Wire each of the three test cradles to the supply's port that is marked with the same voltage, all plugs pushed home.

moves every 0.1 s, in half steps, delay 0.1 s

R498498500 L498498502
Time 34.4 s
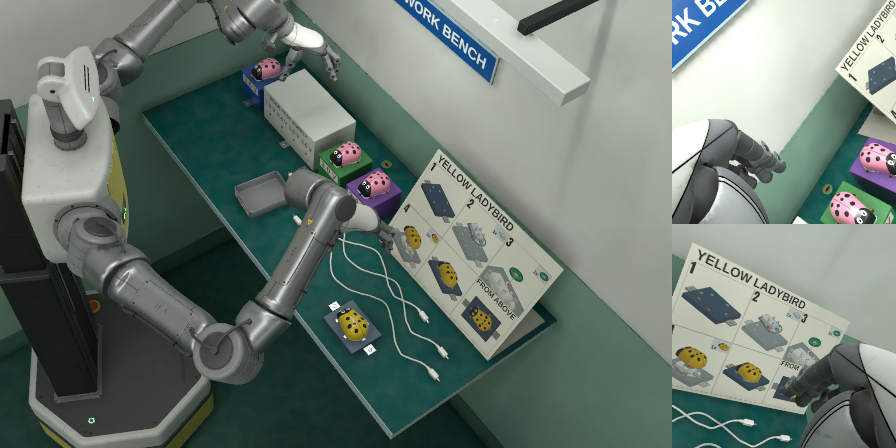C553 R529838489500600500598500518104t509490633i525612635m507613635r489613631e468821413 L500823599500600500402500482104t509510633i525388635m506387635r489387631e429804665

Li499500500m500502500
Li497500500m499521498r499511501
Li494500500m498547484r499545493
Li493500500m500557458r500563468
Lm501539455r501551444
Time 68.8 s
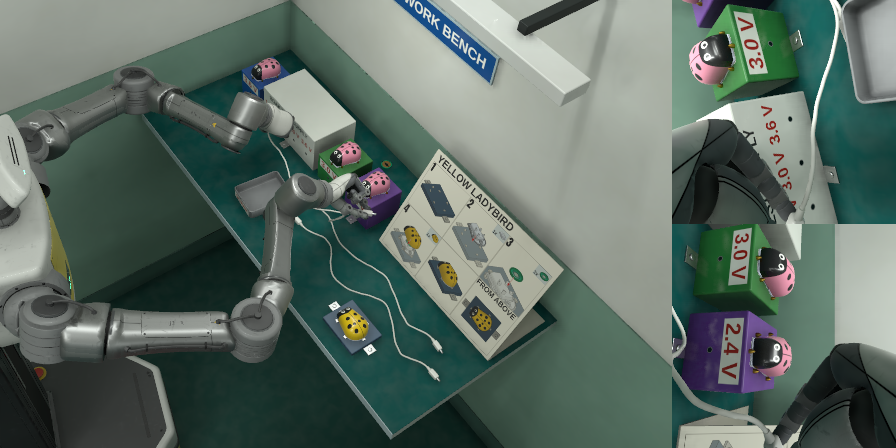C553 R537877542572568485524497597000t517540634i517562636m507548567r489547560e477846439 L475883617475564573408461502000t517461634i517438636m507451567r489453560e389866613

Lt503481493i503518493e527592431
Lt503479492i504521491e530584426
Lt503476490i504524489e533576418
Lt504474489i505526488e535566413
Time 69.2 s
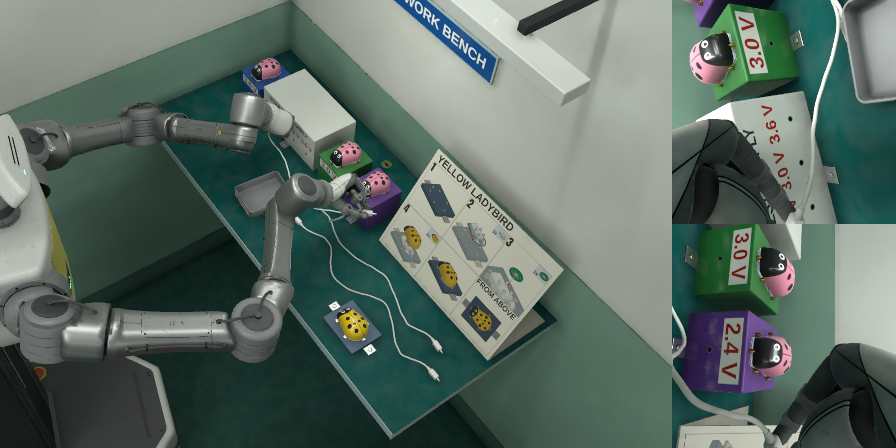C553 R537877542572568485524497597000t517540634i517562636m507548567r489547560e477846439 L475883617475564572408461502000t517461633i518438635m507451567r489453560e393880603

Lt504474489e537556409
Lt504474489e536546411
Lt504474489e524526439
L499498497
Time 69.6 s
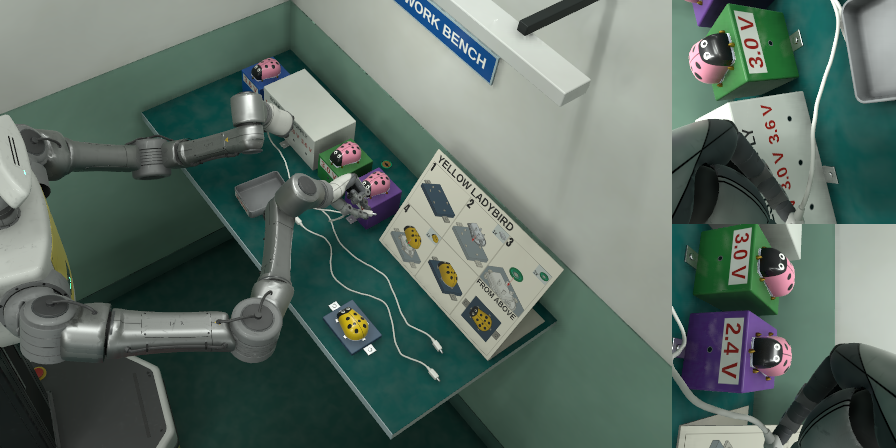C553 R537877542572568485524497597000t517540634i517562636m507548567r489547560e477846439 L475884617474564572408461502000t517460633i517439635m507451567r489453560e400893583

Lt504475490i505524489
Lt503484494i503516494
Lt502489496i502511496
hold
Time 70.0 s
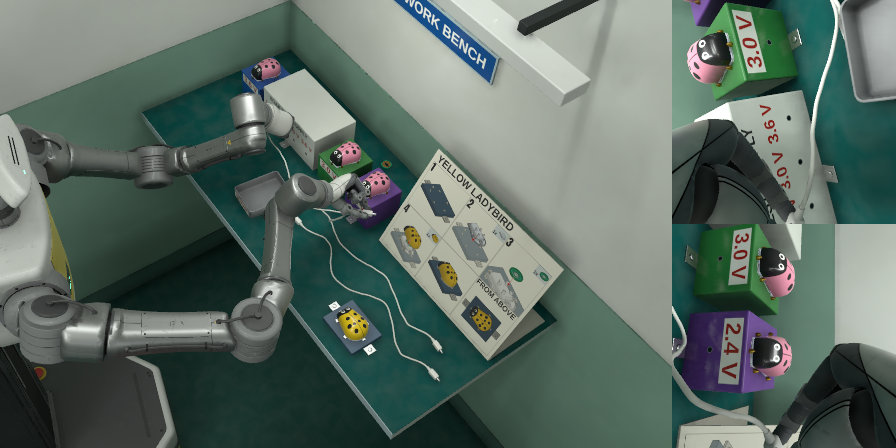C553 R537877542572568485524497597000t517540634i517562636m507548567r489547560e477846439 L475884617474563573408461501000t517460634i517438635m507451567r489453560e400893582

hold
hold
hold
hold
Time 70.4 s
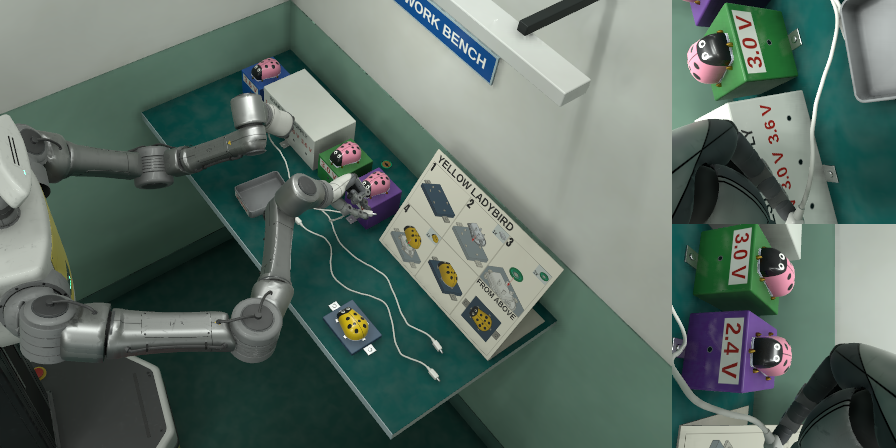C553 R537877542572568485524497597000t517540634i517562636m507548567r489547560e477846439 L475884617474563573408461501000t517461633i517438635m507451567r489453560e400893582

hold
R496482505500496500500 L501492503495502502500
R493464512499490502500 L503488508488504503500
R488448523497486501500t502515495i503485494 L503482514480506502500
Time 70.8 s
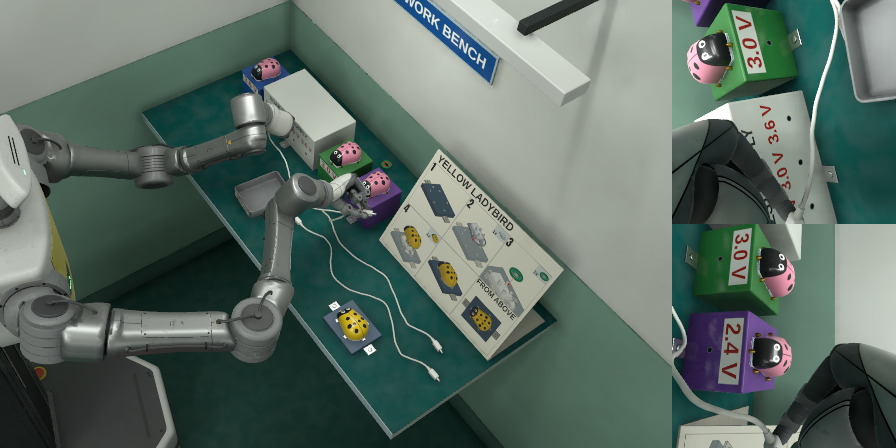C553 R537875543572568486522497598000t517540634i517562636m507548567r489547560e478844439 L476883618474565572408460503000t517461633i517438635m507451567r489453560e401891583

R481442535497482501500t501514496i502486495 L499484523473508502500
R464448554497476501500t501514496i502487495 L490486539471510503500t502488496i502514495
R450462570498474504500t502515495i502485495 L481494550469512502500t503485495i503517494
R440484579498476504500t502516495e492478555 L469502556472514499500t503482494i503519493
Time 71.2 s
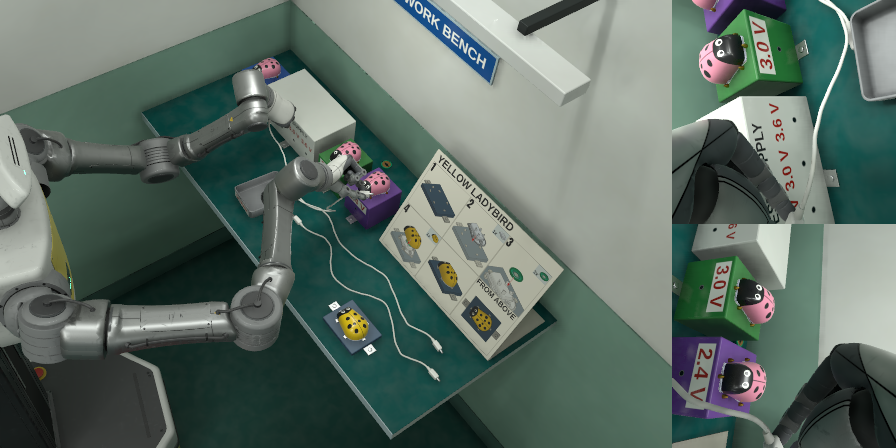C553 R532865552573568495507499600000t517540634i517562636m507548567r489547560e477837445 L475881624476576560410459516000t517461633i517438635m507451567r489453560e403886586

R432500582498476504500t501514495i502487495 L464506559476516496500t504479492i504522491
R431514579497476503500t502516494i503483494 L460512557480520496500t504477490i505524489
R430522577498478504500t502514495i503485494 L457514555483522495500t504474489i505527487
R431526575499478502500t501513496i502486495 L455516555488522493500t504475489
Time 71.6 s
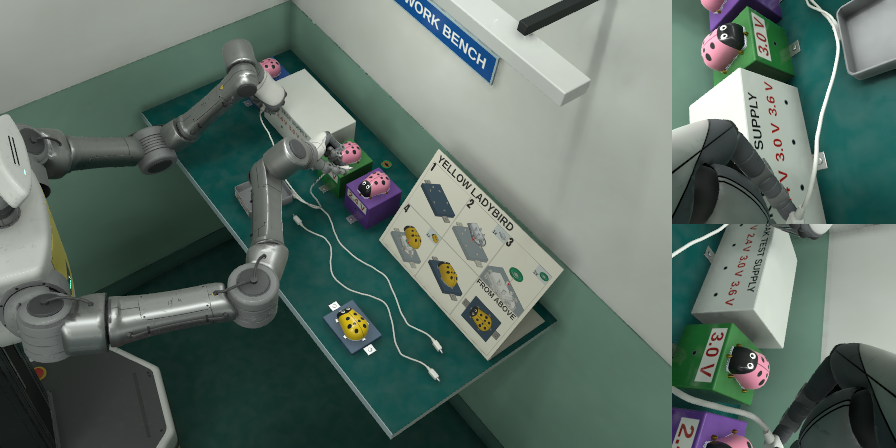C553 R519866570571570506491501600000t517540634i517563636m507548567r489547560e475836457 L468884635485586549413466534000t517460633i517438635m507451567r489453560e397886593

R431526575501476503500t501513496 L456516553491524490500t504475489
R434526574500476504500t501513495 L456516551496526489500t504475489i505526488e459510526
R434526574500478504500t502515495i503485495 L456516553500528489500e457510525
R432528573500478504500t502518493i503482493 L456518551505528489500t504478491i505523490
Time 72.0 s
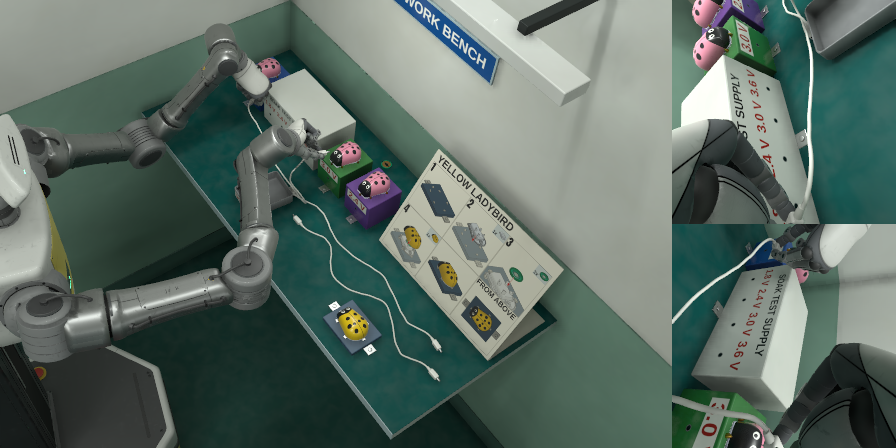C553 R507871584568572515477501597000t517540634i517562636m507548567r489547560e471838465 L461888645497589545417473549000t517460633i517438635m507451567r489453560e390888598

R433534571501476503500t502521493i503479492 L455520550509530489500t503481493i503520492
R438542563501474503500t503523491i504477490 L455522544514530488500t503483494i503518493
R446552551502476505500t503526490i505474489 L456524538517530490500t503481493i504520492
R464566533502476505500t503528488i505472487 L465530526520528489500t502489496i502513495
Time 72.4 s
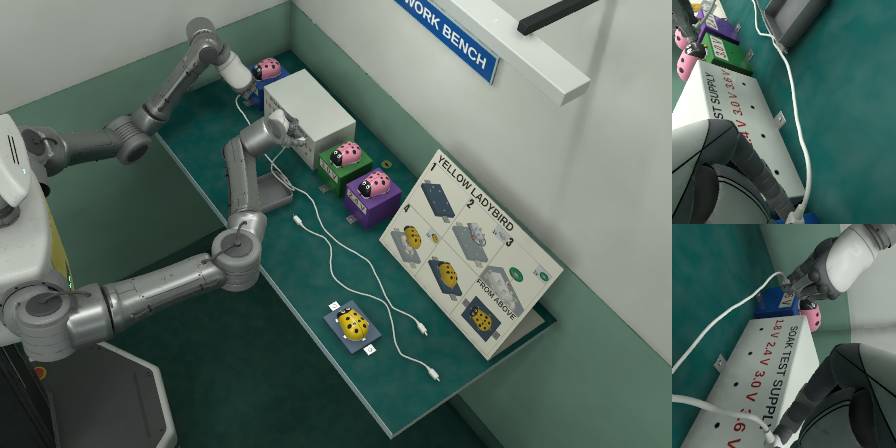C553 R492880602562574527459501591000t517540634i517562636m507548567r489547560e463842479 L452893657517585550429475566000t517460633i517438636m507451567r489453560e376892604

R484576517503476503500t503528488e482524521 L478534517522528490500i502512496
R504576502501478503500t503527488e486522512 L492536508520524493500
R515568491501482503500t503527488i504471486e490520509 L501532503518520494500t503489497
R516554487501488503500t503527488e492518509 L503524497512514497500
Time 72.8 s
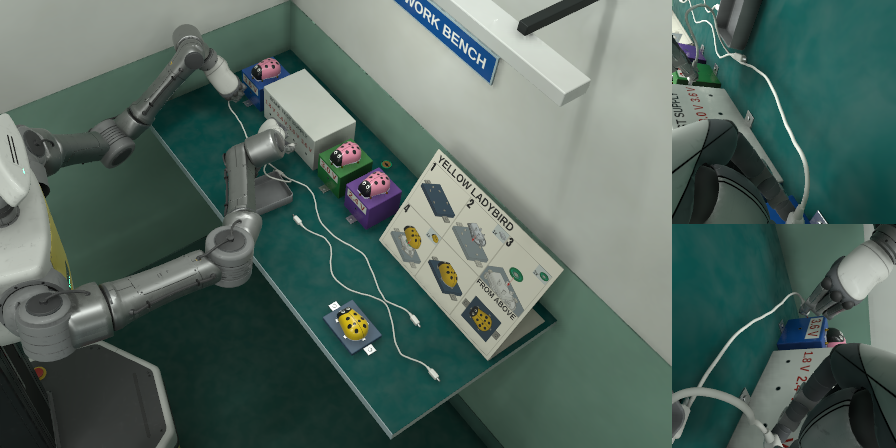C553 R489896606555575537445499583000t517541634i519563636m507548567r489547560e461846481 L449900661532576557440469574000t517461633i517438636m507451567r489453560e367897603

R510534491501492503500t503524490i504474488e490512509 L503516497510510498500
R503516493t502517494i503481493e493506512
Rt501513496i503485495 L499500497
Rt501513496
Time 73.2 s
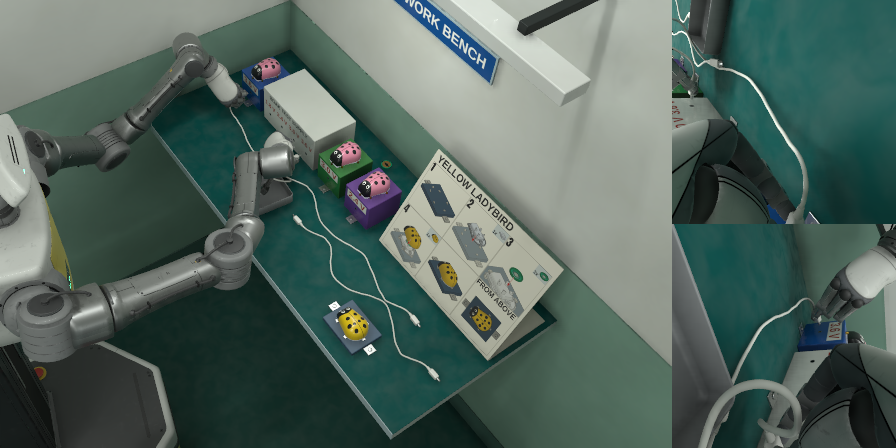C553 R491903605552575540441498580000t517540634i518563636m507548567r489547560e460848482 L450903662536572559445466576000t517461634i517438636m507451567r489453560e365899603

Rt501513496
Rt501514495
Rt501514495
Rt501514495
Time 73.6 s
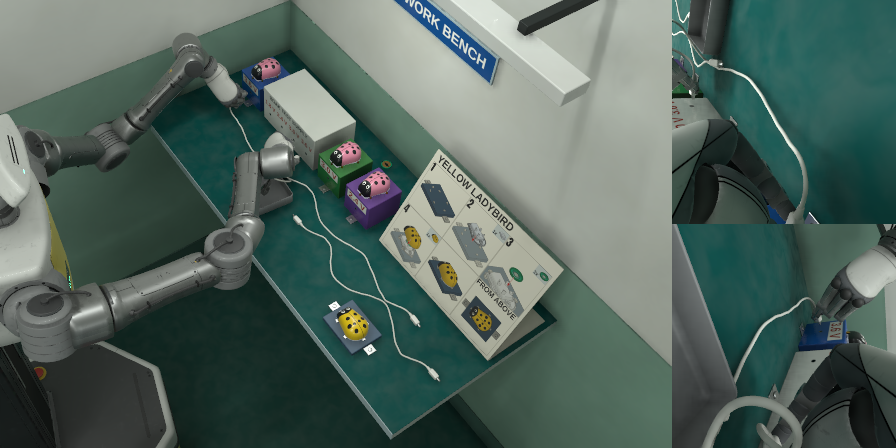C553 R491903605552576540441498580000t517539635i518562636m507548567r489547560e460848482 L450903662536572559444466576000t517461634i517438636m507451567r489453560e365899603

R495498496t501514496
Rt501514496
Rt501514496
Rt502514495
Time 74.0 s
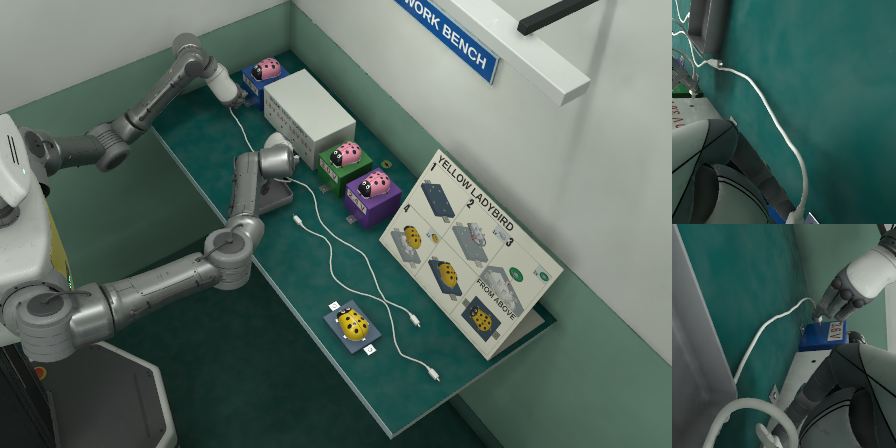C553 R491903605552576540441498580000t517539635i518562636m507548567r489547560e460848482 L450903662536572559444466576000t517461634i517438636m507451567r489453560e365899603

Rt502514495
Rt502514495
Rt501514495
Rt501514496
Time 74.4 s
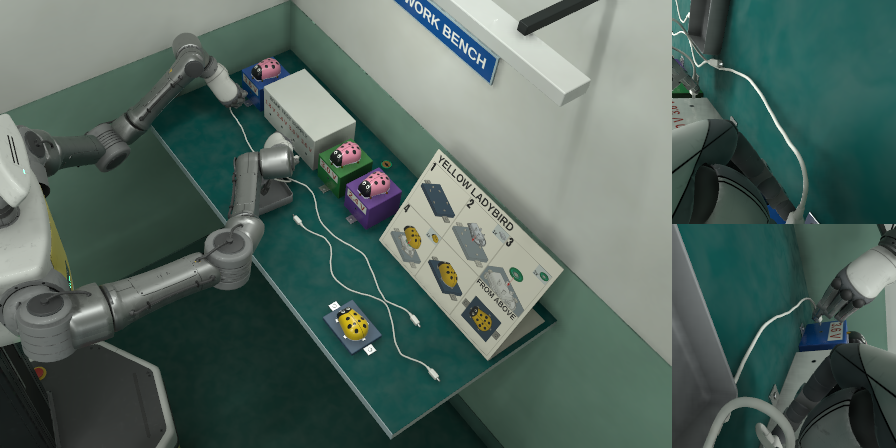C553 R491903605552576540441498580000t517540634i518562636m507548567r489547560e460848482 L450903662536572559444466576000t517461634i517438636m507451567r489453560e365899603

Rt501514496
Rt501514496
Rt502515495
Rt502515495
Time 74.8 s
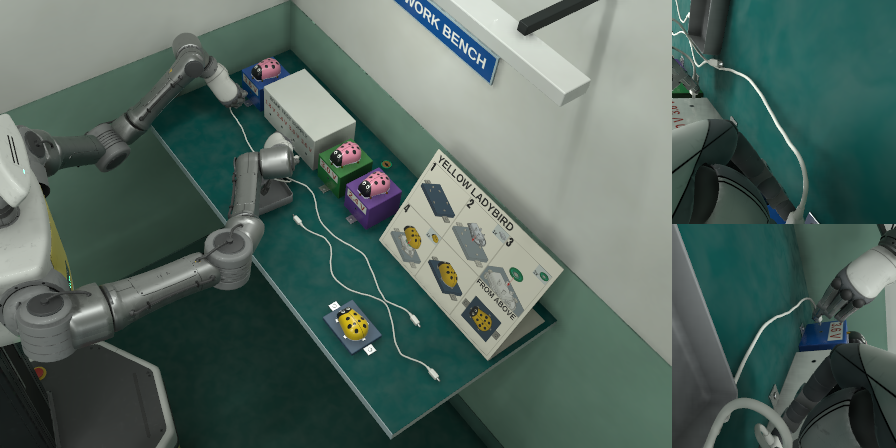C553 R491903605552576540441498580000t517540635i518562636m507548567r489547560e460848482 L450903662536572559444466576000t517461634i517438636m507451567r489453560e365899603

Rt502515495
Rt502514495
Rt502514495
Rt502514495
Rt502514495
Rt502514495
Rt501514496
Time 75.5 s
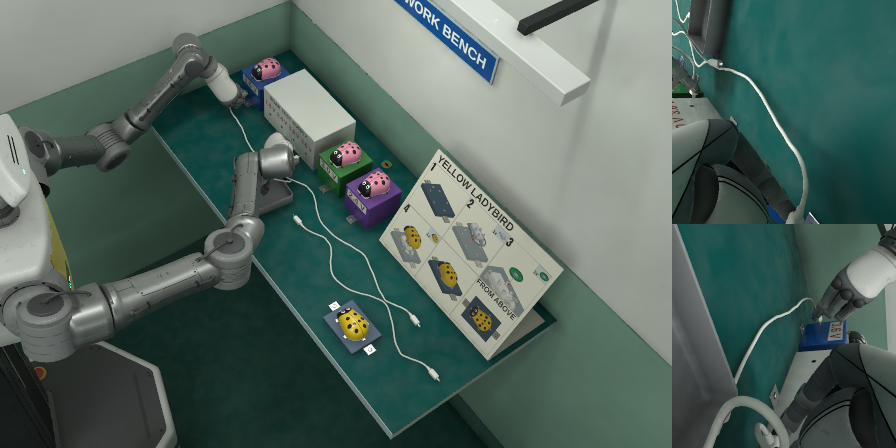C553 R491903605552576540441498580000t517540634i518562636m507548567r489547560e460848482 L450903662536572559444466576000t517461634i517438636m507451567r489453560e365899603

Rt501514496
Rt502514496
Rt502515495
Rt502515495
Rt502515495
Rt502514495
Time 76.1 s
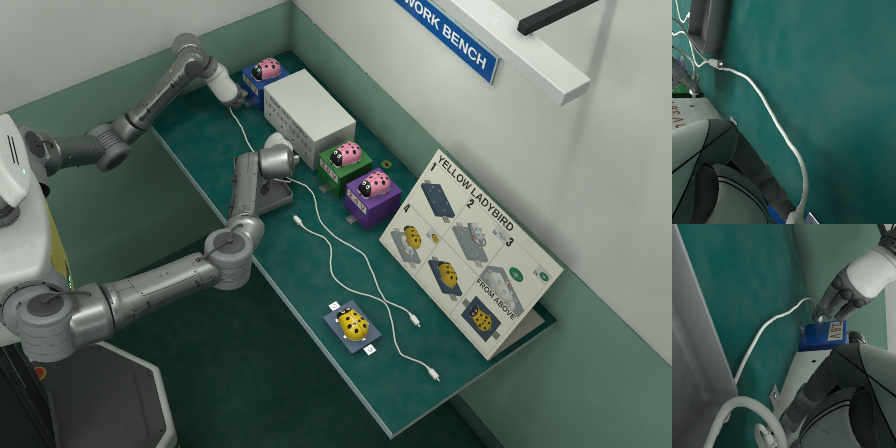C553 R491903605552576540441498580000t517540635i518562636m507548567r489547560e460848482 L450903662536572559444466576000t517461634i517438636m507451567r489453560e365899603

Rt502514495
Rt502514495
Rt502514495
Rt502514495
Rt502514496
Rt502514496 Lt504489496
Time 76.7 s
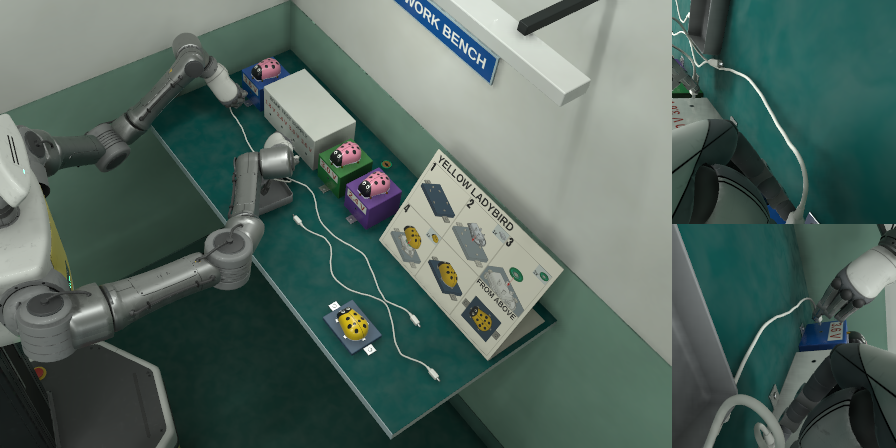C553 R491903605552576540441498580000t517539634i518562636m507548567r489547560e460848482 L450903662536572559444466576000t517461634i517438636m507451567r489453560e365899603

Rt502515496 Lt504489496
Rt502515495 Lt504489496
Rt502515495 Lt504489497
Rt502515495 Lt504489497
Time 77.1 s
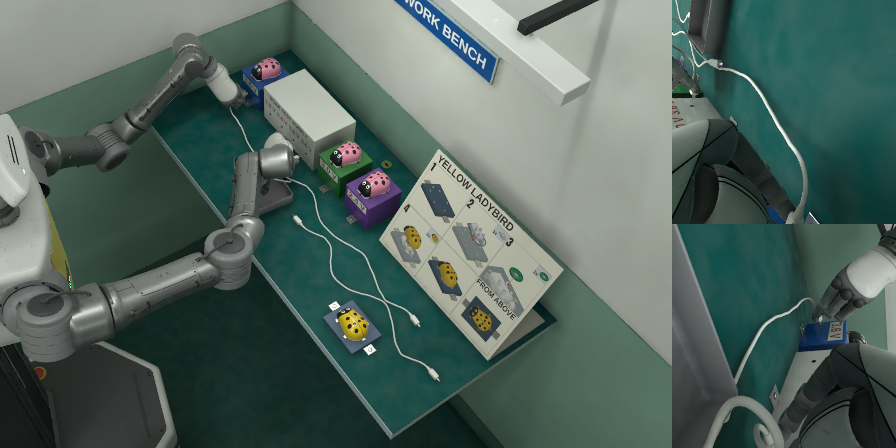C553 R491903605552576540441498580000t517540635i518562636m507548567r489547560e460848482 L450903662536572559444466576000t517461633i517437636m507451567r489453560e365899603

Rt502514495 Lt504489497
Rt502514495 Lt504489496
Rt502514495 Lt504489496
Rt502514495 Lt504489496
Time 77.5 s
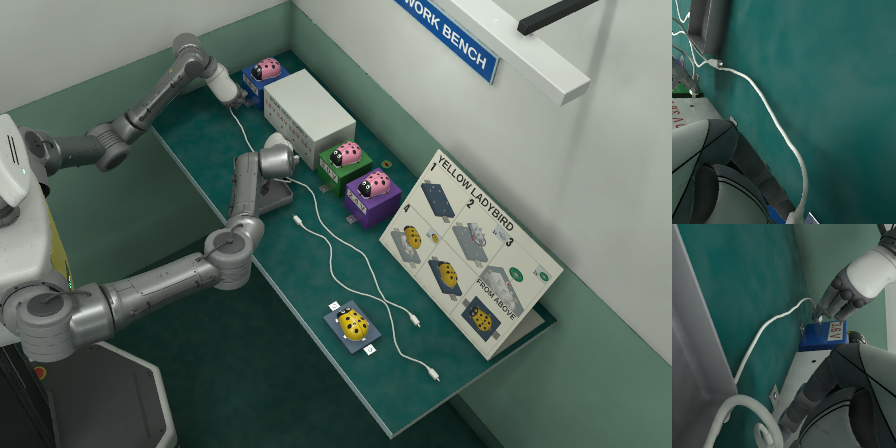C553 R491903605552576540441498580000t517540635i518562636m507548567r489547560e460848482 L450903662536572559444466576000t517460634i517437636m507451567r489453560e365899603

Rt502514495 Lt504489497
Rt502514495 Lt504489497
Rt502514495 Lt504489497
Rt502514496 Lt504489496
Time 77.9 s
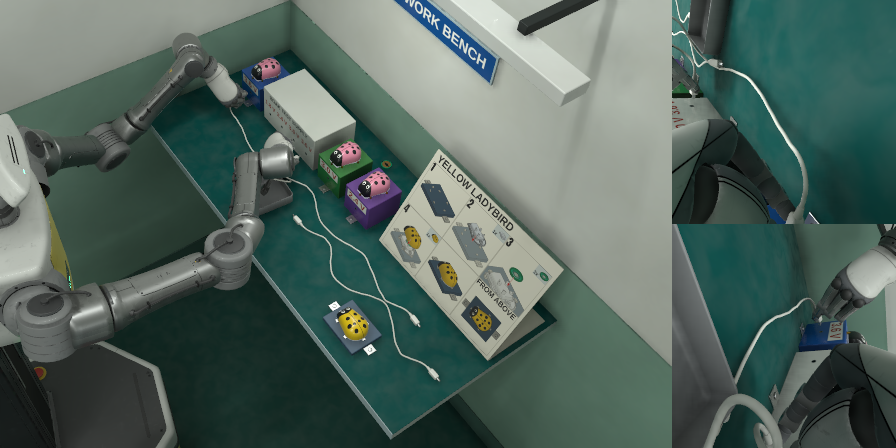C553 R491903605552576540441498580000t517539634i518562636m507548567r489547560e460848482 L450903662536572559444466576000t517461634i517437636m507451567r489453560e365899603

Rt502514496 Lt504489496
Rt502515496 Lt504489496
R504496500501504498500t502515495 L505496504497506501500t504489497
R510496507502508494500t502515495 L511496511496514505500t504489497
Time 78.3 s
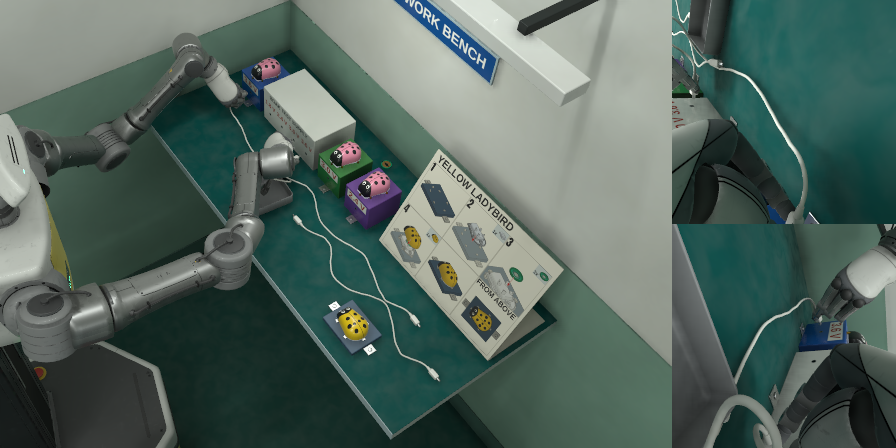C553 R491903605552576540441498581000t517539635i518562636m507548567r489547560e460848482 L450903662536572559445466576000t517460633i517437636m507451567r489453560e365899603

R513498510t502515495 L512496512497512503500t504489497
R513498506t502516494i502484494 L511496509t504488496i502514495
R508496501t502514495i502485495 L509498504t504489496i502513495
R505496498t502514495 L508496501t504489496
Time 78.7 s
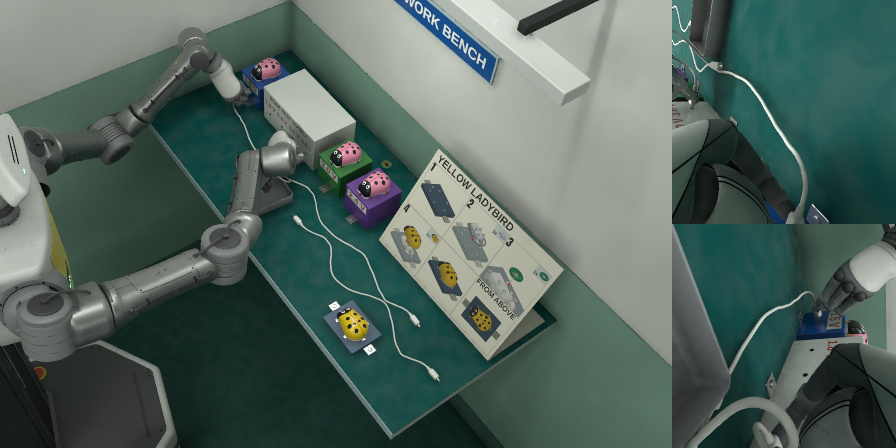C553 R495903607555574539443499582000t517540635i518562636m507548567r489547560e458848485 L452903664539574555450467580000t517460634i517438636m507451567r489453560e368895606

R504498500t502517494i502482493 L506498502t504490497
R504500500t502520493i502479492 L505498504t504488496i502514495
R506500501t502523491i503477490 L505500504t504485495i503517494
R507498499t503525490i505475489 L506500502t504483494i503519493
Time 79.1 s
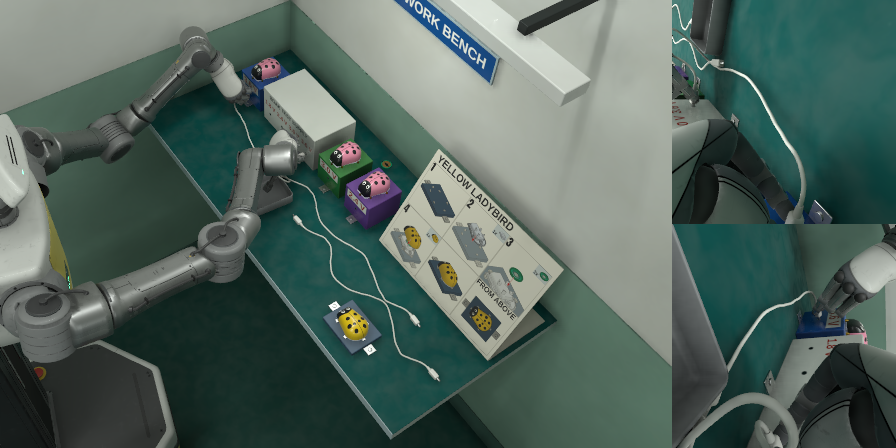C553 R495903608555574539443498582000t517540634i517562636m507548567r489547560e457848486 L453903665539574555450467580000t517460633i517438635m507451567r489453560e369894606

R511500500t503528488i503472487 L509500504t504480493i504522491
R509500504t504529487i500471486 L512500507t505478491i505525489
R517500505t504529487i504471486 L513502510t505476490i506527487
R520502504t504529487e477494527 L516502513
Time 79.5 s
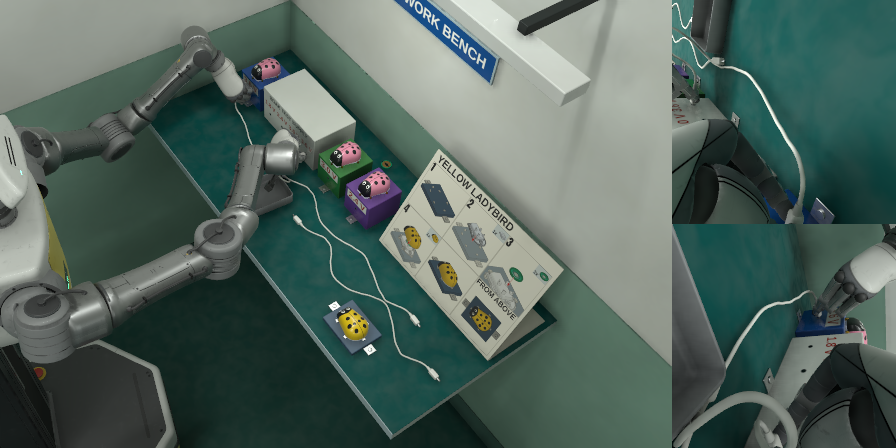C553 R496903609555574539443498582000t517540634i518562636m507548567r489547560e454848489 L454903665539574555450467580000t517459633i517437636m507451567r489453560e370893606

R518502503t504529487e481494520 L516502513
R513500501501502498500t503528488e489496510 Lt502476489i505528487
R507498499t503528488 L507500503t502476490
R502498496t503528488 L503498499t502476490e504502495
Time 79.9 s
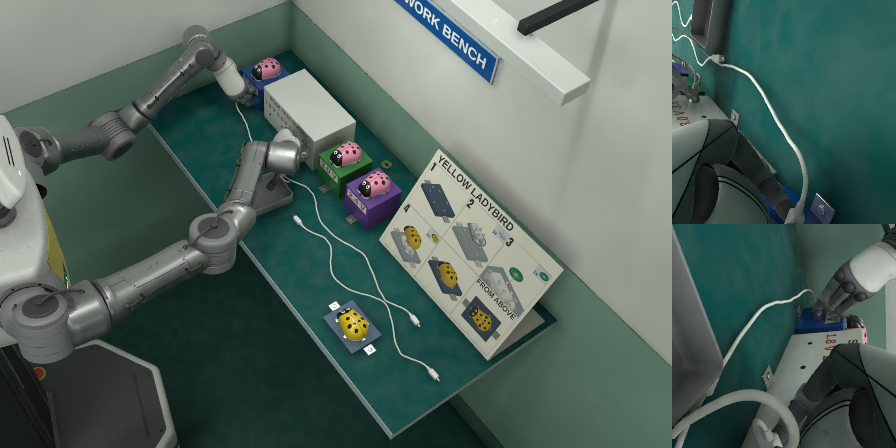C553 R497903609555574539443498582000t517540634i519562636m507548567r489547560e453847491 L455903666538574555450467580000t517459633i518437636m507451567r489453560e371892607

R500498496t503528488 L501498498t502476490e504502495
Rt503529488 Lt503476490
Rt503528488 Lt503476490
Rt503529488 Lt503476490
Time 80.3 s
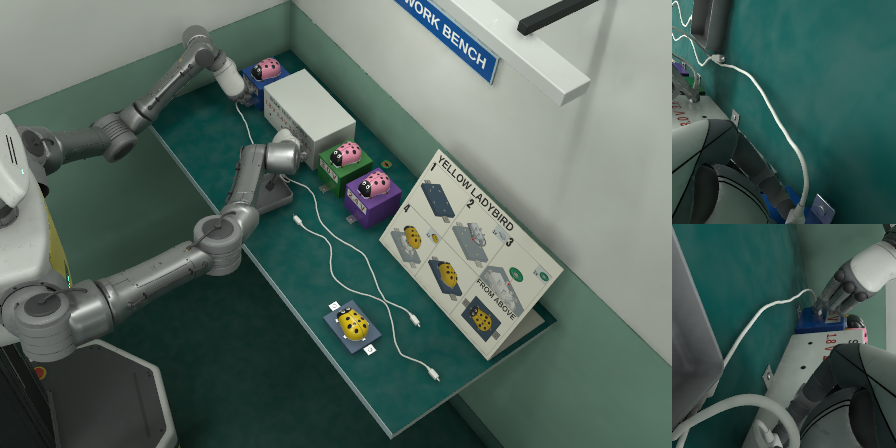C553 R497903609555574539444499583000t517540634i518562636m507548567r489547560e455846489 L455903666539574555450467580000t517459633i519438636m507451567r489453560e371893606

Rt503529487 L503498499t503476490i504528487
R500496496t503529487 L499498497t503476490
R494496493t503529487 L497498497t503476490
Rt503529488 L497496497t503476489
Rt503526489i504473488 Lt503475489
Rt503528488i504472487 L497496497t503475489
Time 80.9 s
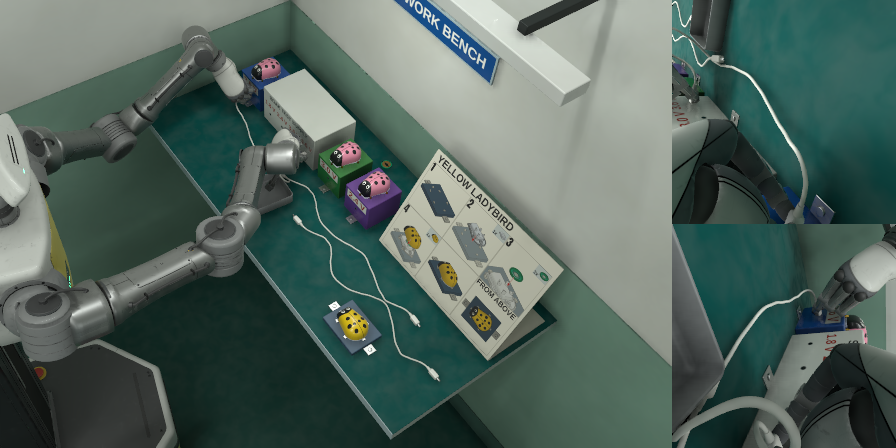C553 R497903609555574539444499583000t517540634i518562636m507548567r489547560e456846488 L455903666539574555450467580000t517459633i517438635m507451567r489453560e370893606

Rt502521492i503478491 Lt502482493i504521491
Rt502522491 Lt501490497i502513495
Rt502525490i504475489 Lt501490497
R494496493t503528488i505472487 Lt501490497
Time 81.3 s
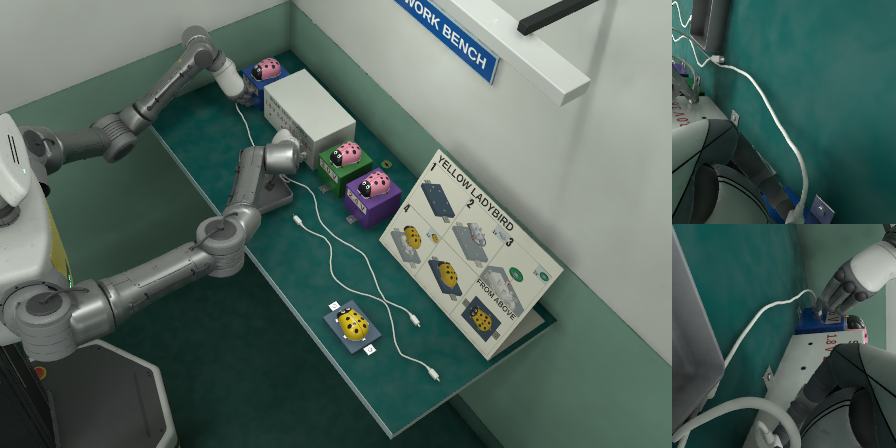C553 R497903609555574539444499583000t517540634i517562636m507548567r489547560e456846488 L454903666539574555450467580000t517460633i517437636m507451567r489453560e370893606

Rt503526489i505473487 Lt501489497
R492496492t502522491i503477490
Rt502525490i504474489
Rt503528488i506472487
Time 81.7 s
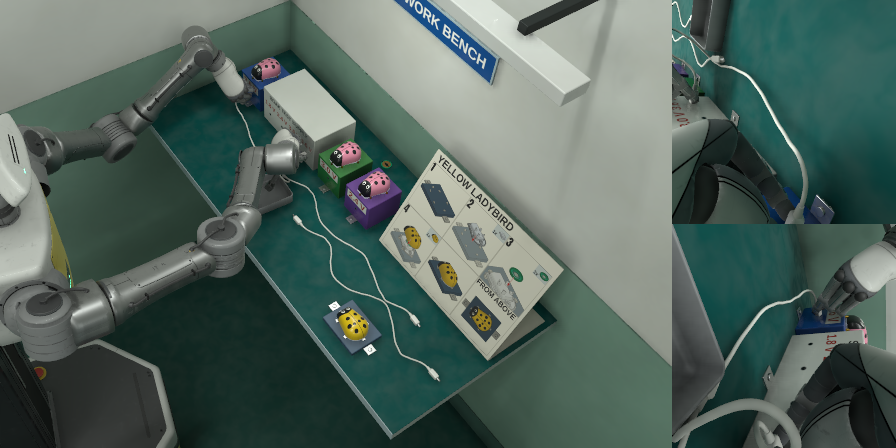C553 R496903609555574539444499583000t517540634i517562636m507548567r489547560e457846487 L454903666539574555450467580000t517460634i517437635m507451567r489453560e370893606

Rt503529488i506470486
R494496493t501516494i503483493 Lt500494498i501507498
R496494494t500501500i501498500 L501496498t500499500i500501500
R498494495t500499500i500501500 Lt500501500i500499500
hold
